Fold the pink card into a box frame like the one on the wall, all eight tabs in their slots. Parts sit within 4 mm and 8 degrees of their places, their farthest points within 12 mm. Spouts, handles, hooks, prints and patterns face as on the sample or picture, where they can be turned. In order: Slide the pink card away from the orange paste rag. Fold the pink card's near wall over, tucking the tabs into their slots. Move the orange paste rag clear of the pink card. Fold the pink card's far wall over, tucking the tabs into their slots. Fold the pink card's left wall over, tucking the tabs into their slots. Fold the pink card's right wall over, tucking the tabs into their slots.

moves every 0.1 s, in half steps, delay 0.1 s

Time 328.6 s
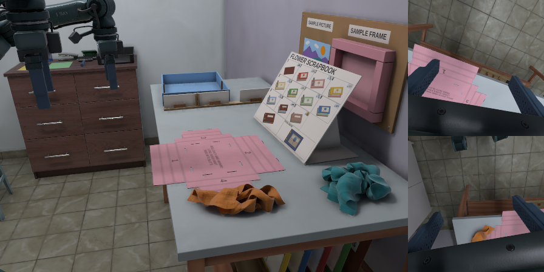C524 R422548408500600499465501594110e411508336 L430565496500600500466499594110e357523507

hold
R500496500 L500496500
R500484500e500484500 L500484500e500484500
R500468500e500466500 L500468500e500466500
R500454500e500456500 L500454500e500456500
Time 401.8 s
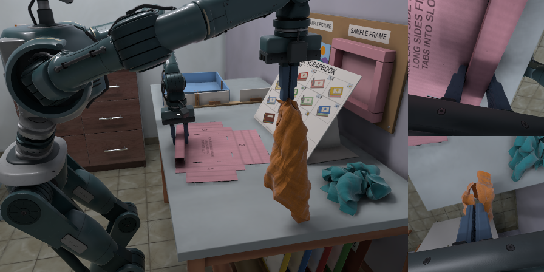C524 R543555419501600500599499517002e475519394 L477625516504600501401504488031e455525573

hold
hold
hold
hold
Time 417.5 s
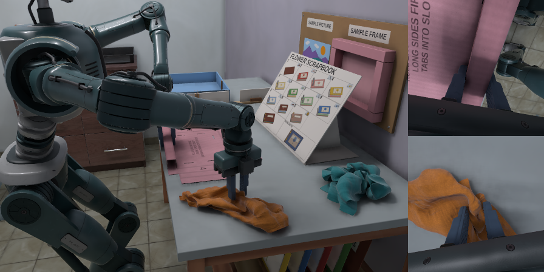C524 R519622429501600500587499549028e469541379 L465625514501600500402501482029e455522571

R501480501
R500466500500500503524
R500452500500504503500e494476497
R503444503500508500500e494476497
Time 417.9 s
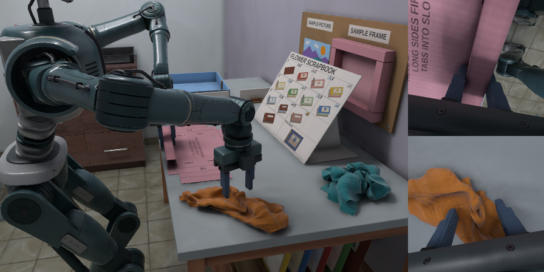C524 R519618429501600500587499549064e468540379 L465625514501600500402501482029e455522571

R506444517500510500500
R509456528500512500500
R508476521
R503492508
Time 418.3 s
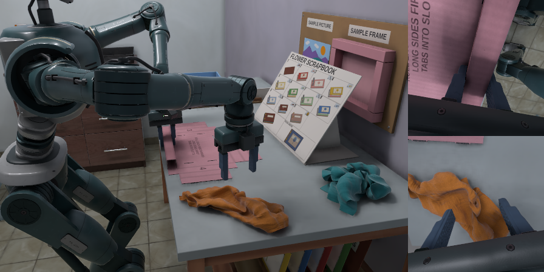C524 R520606432501600500590499543070e469536380 L465625514501600500402501482029e454522572

hold
hold
R508498530499504501500
R511496561500508503500
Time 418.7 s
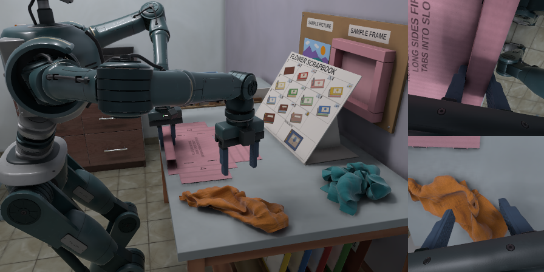C524 R521605433501600500591499542070e469535380 L465625514501600500402501482029e454522572

R516502584500508503500
R519508596500508503500
R521512603499508504500
R521512603499508501500e547496589
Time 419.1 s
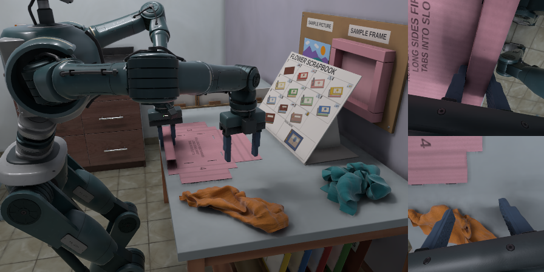C524 R524605453499600500593501536070e479534393 L465625514501600500402501482029e454522572

R519512601499508501500
R519512601500508503500
R521514603500508503500
R521514603501508501500
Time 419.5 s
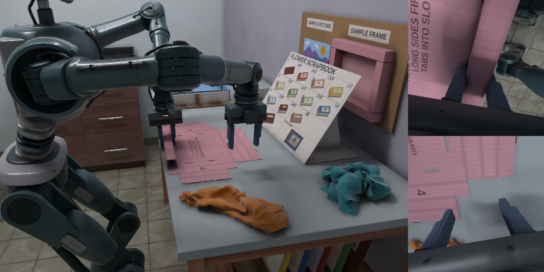C524 R528608472497600499595503531070e488535413 L465625514501600500402501482029e454522571

R519516601500508500500
R521520600500508500500
R519524599501508501500
R518532589500508503500
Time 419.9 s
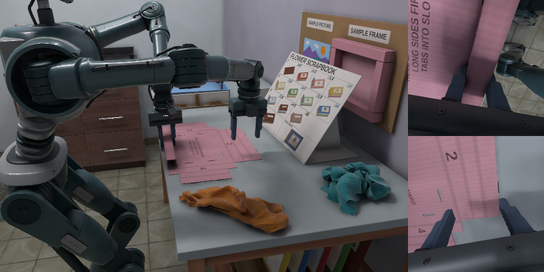C524 R532612497495600499597505524070e491540436 L465625514501600500402501482029e454522571

R513542559499508501500
R508550527500508500500
R506546506
R504538501
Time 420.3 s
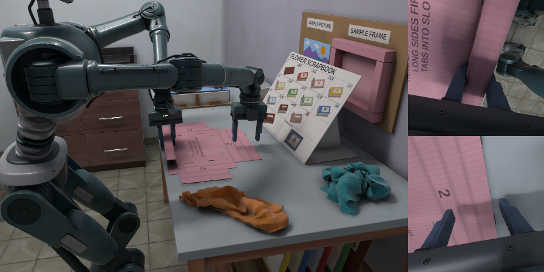C524 R534621508494600499598507518070e489548454 L465625514501600500402501482029e454522571

R503524500
R501516501
hold
hold
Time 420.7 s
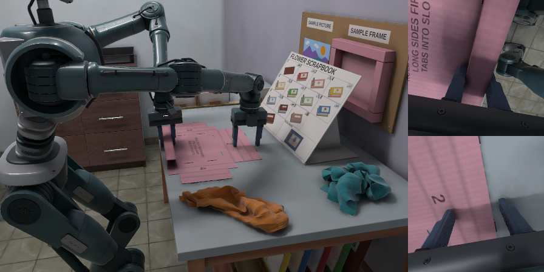C524 R534624508494600499598506518069e488552455 L465625514501600500402501482029e454522571

R486508498 L499520501
R472506495 L499526501
R474504495
R486500498
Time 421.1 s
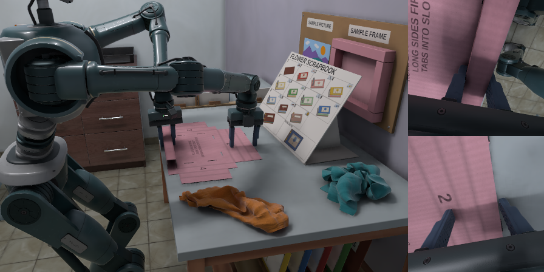C524 R531625507496600499598504518071e489550452 L465625514501600500402501482029e454523571

R493490499499500504500 L500526503
R494482500 L500526503500498503500
R500498500
R506518503
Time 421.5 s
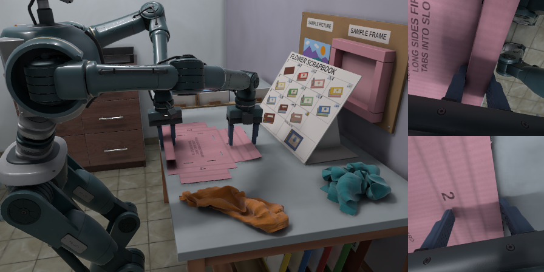C524 R531622507495600499598505518071e490549450 L465625514501600500402501482029e454523571

R500518500
R491504497500500503500
R491488497499500507500
R491472497499500510500
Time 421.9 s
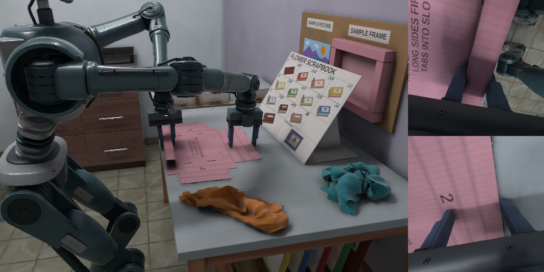C524 R531624507494600499598506518072e489550451 L465625514501600500402501483029e454523571

R487456499497500509500
R483446498497500509500
R476446496497498511500e503464491 Le507516496
R472450495498498514500
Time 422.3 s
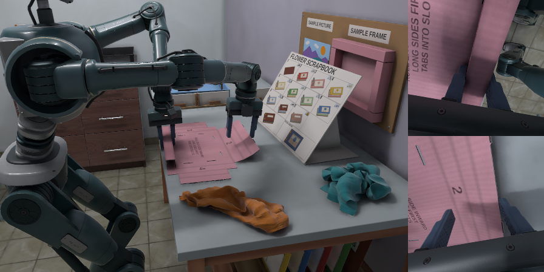C524 R528614507489599498598511517071e490546450 L465625514501600500402501483029e454523571

R464458494498500517500
R464468494498500520500
R476484496
hold
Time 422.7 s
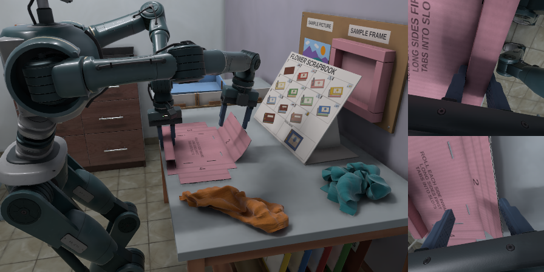C524 R522605506478597496596522517071e490540448 L465625514501600500402501483029e455522571

hold
hold
R500508500499500504460
R501512499499500504460 L500524503
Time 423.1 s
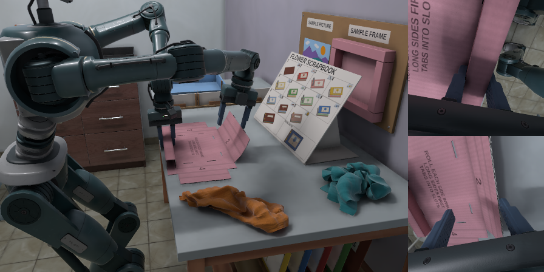C524 R521605505478597496596523517070e490540448 L465625514501600500402501483029e455522571

R507516501499500501460
R513520501500500500460
R514520502501500496465
R514516502501500490500
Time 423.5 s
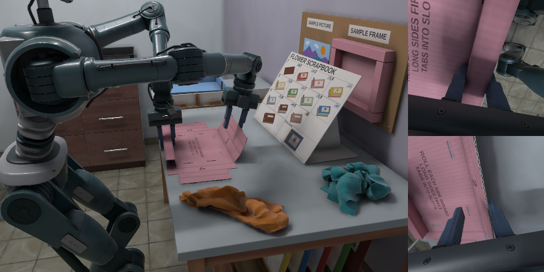C524 R523608506477597496596524517034e490542450 L465625514501600500402501483029e455522571

R514510502501500487500
R513506501502500486479
R508504500
hold
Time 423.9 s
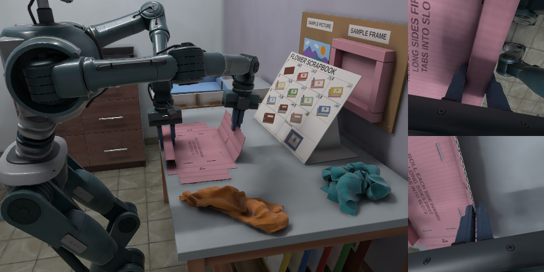C524 R525609506486599498597514517002e490541448 L465625514501600500402501483029e455522571

hold
R506504500500500494500
R501510499502500477500
R497516497505500460500
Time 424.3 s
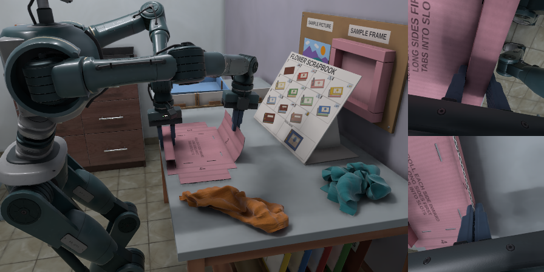C524 R525609506489599498598511517001e490541447 L465625514501600500402501483029e455522571

R491524495507500449500
R487534493509500445500
R479542491507498440500
R476542491507498440500
